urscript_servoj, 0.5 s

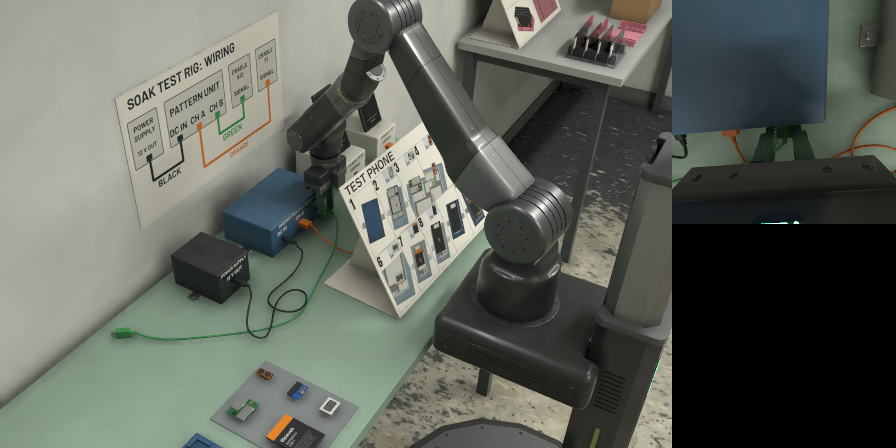R joints 8 55 84 0 41 -7, 571 -133 45, 0 0 -100, -2 -100 0, 19. Torso joints 505. Base. Camera -215 1075 1074, 43 -68 -60, -85 -53 -1
servoj([0.1319, 0.9581, 1.4656, 0.0044, 0.7140, -0.1171])
rq_move(212)
set_torso([0.505])
set_base([0.000, 0.000, 0.0000])

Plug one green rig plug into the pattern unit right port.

servoj([0.1273, 0.9798, 1.4127, 0.0036, 0.7450, -0.1123])
rq_move(233)
set_base([0.000, 0.000, 0.0003])
